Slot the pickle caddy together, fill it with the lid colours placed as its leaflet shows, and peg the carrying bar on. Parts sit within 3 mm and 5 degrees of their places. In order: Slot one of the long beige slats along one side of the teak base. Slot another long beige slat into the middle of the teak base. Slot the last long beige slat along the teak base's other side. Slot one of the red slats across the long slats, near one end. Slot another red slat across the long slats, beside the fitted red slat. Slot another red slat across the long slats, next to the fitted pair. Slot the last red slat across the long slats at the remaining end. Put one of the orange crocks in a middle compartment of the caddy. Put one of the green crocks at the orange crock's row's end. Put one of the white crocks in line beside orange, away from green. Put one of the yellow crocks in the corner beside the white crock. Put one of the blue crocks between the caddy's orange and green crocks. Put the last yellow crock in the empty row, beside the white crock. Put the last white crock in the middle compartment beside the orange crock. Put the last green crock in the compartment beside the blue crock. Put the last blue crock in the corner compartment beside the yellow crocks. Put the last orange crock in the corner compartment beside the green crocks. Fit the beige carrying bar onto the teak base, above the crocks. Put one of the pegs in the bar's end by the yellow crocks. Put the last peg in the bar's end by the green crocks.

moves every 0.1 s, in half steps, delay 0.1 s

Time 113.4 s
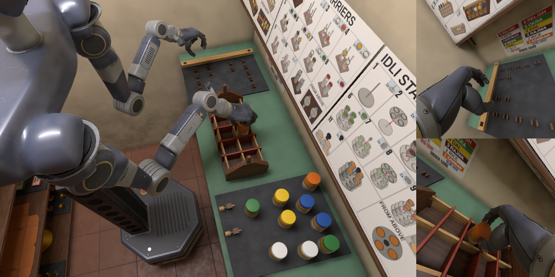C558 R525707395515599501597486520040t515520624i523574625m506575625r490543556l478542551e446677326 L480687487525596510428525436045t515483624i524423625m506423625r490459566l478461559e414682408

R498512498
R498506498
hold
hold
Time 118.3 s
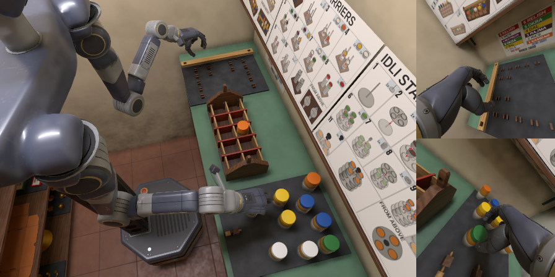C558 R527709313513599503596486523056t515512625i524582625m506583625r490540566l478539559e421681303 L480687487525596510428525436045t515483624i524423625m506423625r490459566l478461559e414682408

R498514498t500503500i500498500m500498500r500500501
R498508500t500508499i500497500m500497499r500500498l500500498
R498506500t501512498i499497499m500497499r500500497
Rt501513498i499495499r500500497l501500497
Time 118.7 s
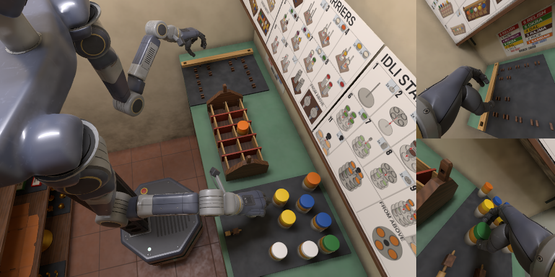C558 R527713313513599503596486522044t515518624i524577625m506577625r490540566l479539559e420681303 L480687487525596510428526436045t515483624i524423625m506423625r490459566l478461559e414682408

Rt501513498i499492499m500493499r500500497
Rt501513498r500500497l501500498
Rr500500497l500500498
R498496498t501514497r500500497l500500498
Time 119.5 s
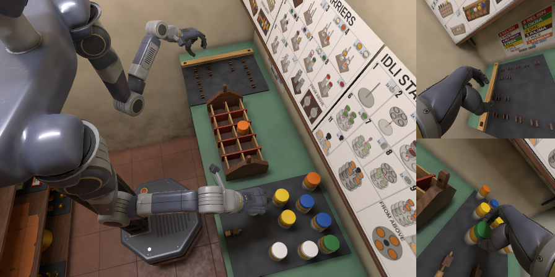C558 R527704313513599503596486523040t515520624i524575625m506575625r490540558l479540553e421681304 L480687487525596510428525436045t515483624i524423625m506423625r490459566l478461559e414682408

R503400522r500501499l500501499
R508414542
R515438567
R521460585r499501499l500501499
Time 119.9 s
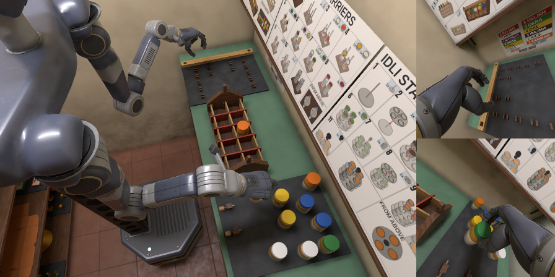C558 R529685320514599503596486522040t515520624i524575625m506575625r490541557l478541552e432682308 L480687487525596510428526436045t515483624i524423625m506423625r490459566l478461559e414682408

R526472597502502500500e549492536
R532476601
R530482603
R524486603
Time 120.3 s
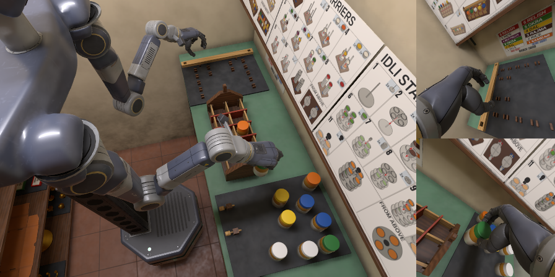C558 R536679342513599503597486521040t515520624i524575625m506575625r490542556l478542551e444680315 L480687487525596510428526436045t515483624i524423625m506423625r490459566l478461559e414682408

R506490604
R490494606
R476498605500502498500
R470500603
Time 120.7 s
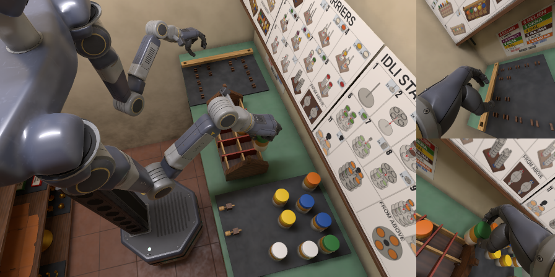C558 R537678365513599503597486521040t515520624i524575625m506575625r490542556l478542551e451677323 L480687487525596510428525436045t515483624i524423625m506423625r490459566l478461559e413682408

R468500603
R468500603
R468502603
R468502603
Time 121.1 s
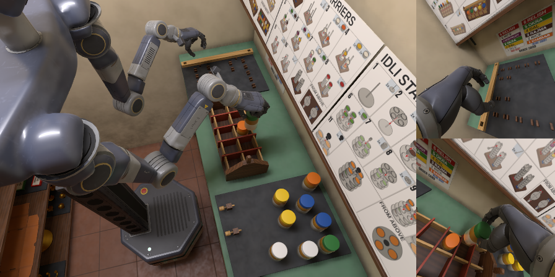C558 R530679389514599503597486520040t515520624i524575625m506575625r490542556l478542551e452674331 L480687487525596510428525436045t515483624i524423625m506423625r490459566l478461559e413682408

R466500603t500513498r500501499
R466500603
R468504601
R470510595
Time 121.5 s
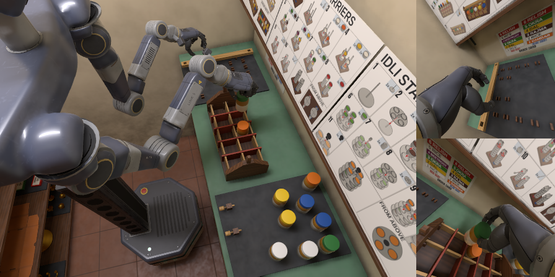C558 R523680412514599503597486520040t515520624i523575625m506575625r490543556l478542551e454668342 L480687487525596510428525436045t515483624i524423625m506423625r490459566l478461559e413682408

R475532573
R482552549
R489560524 L498498496
R496550506
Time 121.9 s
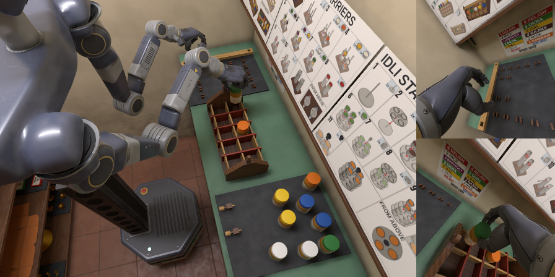C558 R519689428514599502597486521040t514520624i524575625m506575625r490543556l478542551e454662350 L480687487525596510428525436045t515483624i524423625m506423625r490459566l478461559e413682408

R498530498
hold
hold
hold
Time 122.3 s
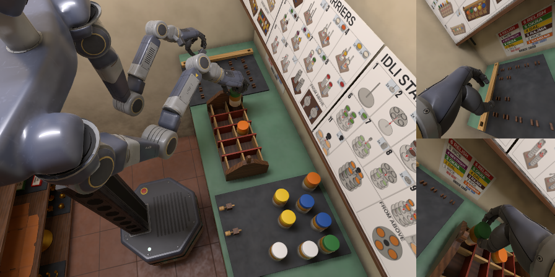C558 R519695428514599503597486520040t514520624i524575625m506575625r490543556l478542551e454663350 L480687487525596510428525436045t515483624i524423625m506423625r490459566l478461559e413682408

hold
hold
R498496494
hold
R498498496
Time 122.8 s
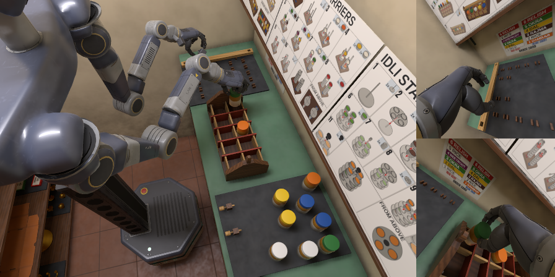C558 R519694428514599503597486520040t514520624i524575625m506575625r490543556l478542551e453663350 L480687487525596510428525436045t515483624i524423625m506423625r490459566l478461559e413682408

hold
hold
R496510498498502500500
R492524498496502498500
R494534498498500498500
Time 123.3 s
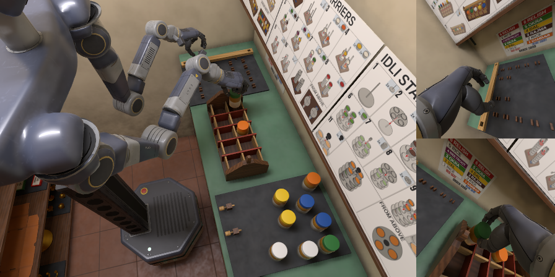C558 R518697428514599502597486520040t514520624i524575625m506575625r490543556l478542551e453663350 L480687487525596510428525436045t515483624i524423625m506423625r490459566l478461559e413682408

R496540498
R498540498
R498536498
R498528498
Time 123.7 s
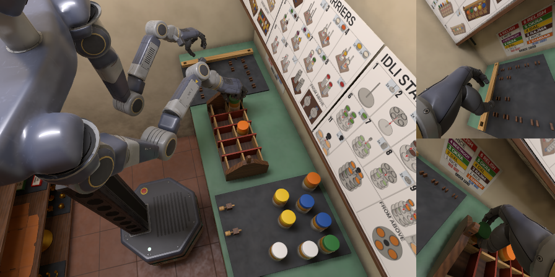C558 R518706428515599501597485520040t514520624i524575625m506575625r490543556l478542551e453664349 L480687487525596510428525436045t515483624i524423625m506423625r490459566l478461559e413682408

R498520498
R498510498
R498506496
hold
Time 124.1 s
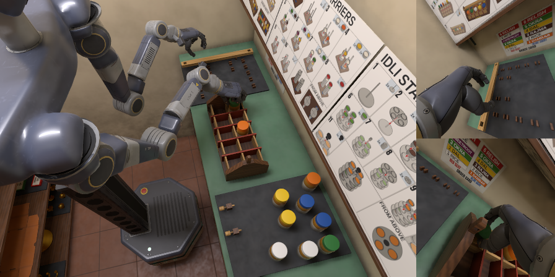C558 R518710428515599501597485520040t514520624i524575625m506575625r490543556l478542551e453664349 L480687487525596510428525436045t515483624i524423625m506423625r490459566l478461559e413682408

hold
R498498498
hold
Rt501510498i500495499m500495498
Rt500503500i500498500m500498500
Rt500499500i500501500m500501500
Rt500498500i500502500m500502500
Rt500497500i500504500m500503500
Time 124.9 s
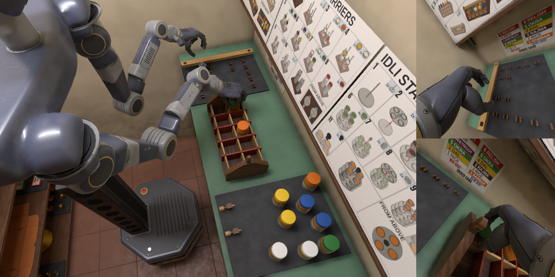C558 R518710428515599501597485520042t514519625i524576625m506576625r490543556l478542551e453664349 L480687487525596510428525436045t515483624i524423625m506423625r490459566l478461559e413682408

Rt500496500i500504500m500504500
Rt500496500i500502500r500500501
Rm500501500r500499502l500500503
R498494496t501499500r500498506l501498505
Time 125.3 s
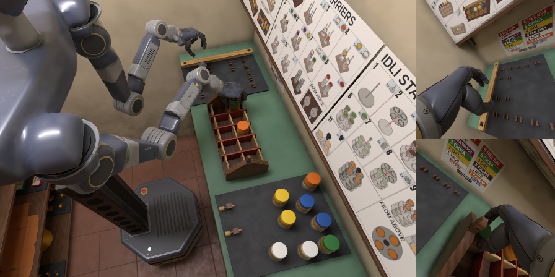C558 R518710428515599501597485520050t514515624i524580625m506580625r490543556l478542551e453664349 L480687487525596510428525436045t515483624i524423625m506423625r490459566l478461559e413682408

R498468492r500499504l501497506
R501440486t501496500i500503500m500504500r500499506l500499503
R505430462r500499505l500500502e493514486
R511436434t500497500i500503500m500503500r500499503l501499502
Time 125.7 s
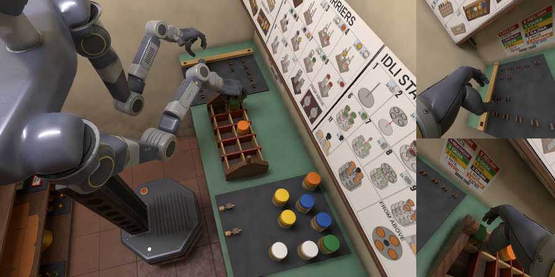C558 R518704427515599501597485520053t515513624i524580625m506581625r490541562l478540557e453665348 L480687487525596510428525436045t515483624i524423625m506423625r490459566l478461559e413682408

R513452410500502500500r500500502l501499503
R516468397l500500501
R518476391500502500500l500500501
R518478391500504502500
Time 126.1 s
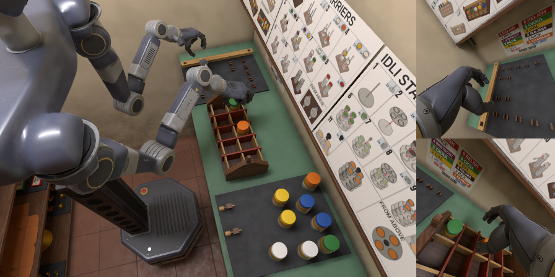C558 R521693409515599502597485519059t515510624i524583625m506583625r490540566l479539559e450672338 L480687487525596510428525436045t515483624i524423625m506423625r490459566l478461559e413682408

R518480391
R516480391500502500500
R516480393500502500500
R518480391
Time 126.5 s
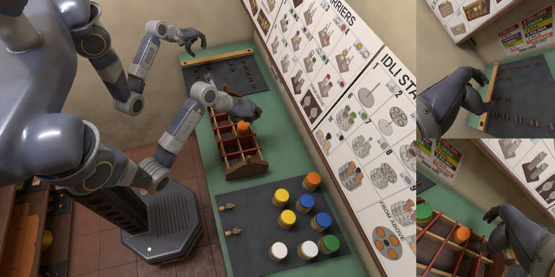C558 R525688385514599502597485517059t515510624i524583625m506583625r490540566l479539560e447677326 L480687487525596510428525436045t515483624i524423625m506423625r490459566l478461559e414682408

R518482391500502500500
R518486391500504500500
R518490391
R518496391
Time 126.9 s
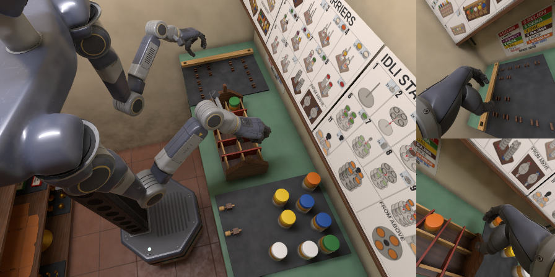C558 R529685361514599502598485516059t515510624i524583625m506583625r490540566l479539560e443680318 L480687487525596510428525436045t515483624i524423625m506423625r490459566l478461559e414682408

R518502389500502500500
R516506389
R516510391500502500500
R518512391
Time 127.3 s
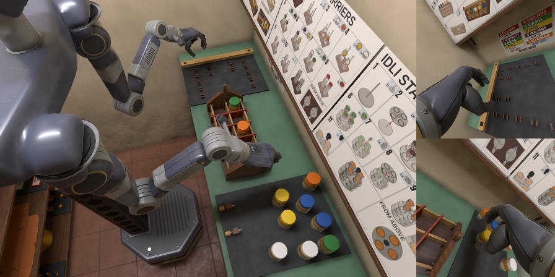C558 R534685337514599502598486515059t515510624i524583625m506583625r490540566l479539560e439681312 L480687487525596510428525436045t515483624i524423625m506423625r490459566l478461559e414682408

R518510391500502500500
R518510391
R518510393500502500500
R518512393
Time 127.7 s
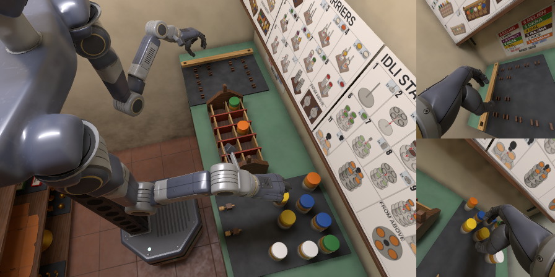C558 R538687313514599502598486514059t515510624i524583625m506583625r490540566l479539560e440681311 L480687487525596510428525436045t515483624i524423625m506423625r490459566l478461559e414682408

R518512391500502500500
R516516395e544490502
R514534406
R511552424
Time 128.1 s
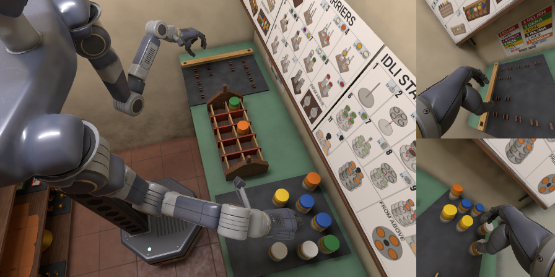C558 R542691290514599502598486512059t515510624i524583625m506583625r490540566l479539560e449680311 L480687487525596510428526436045t515483624i524423625m506423625r490459566l478461559e414682408

R506558450498502500500
R503550474
R498530490
hold
